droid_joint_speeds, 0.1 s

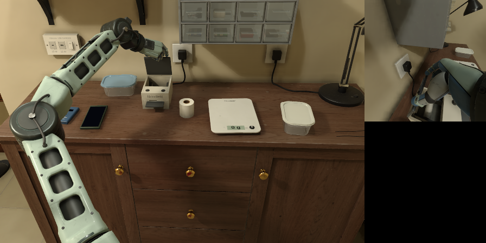R joints 90 -69 83 66 49 57 85, 829 560 179, 47 47 -75, 70 -71 0, 42, tips 13 2 105, 12 76 105, 6 37 62, -9 35 54, -18 32 48. Camera 164 -359 658, 53 62 -58, 75 -66 -2

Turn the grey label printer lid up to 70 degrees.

[-0.08, 0.06, -0.03, 0.12, -0.02, -0.01, -0.07, 0.48, 0.000, 0.000, 0.000, 0.000, 0.000, 0.000, 0.000, 0.000, 0.000, 0.000, 0.000, 0.000, 0.000, 0.000, 0.000]
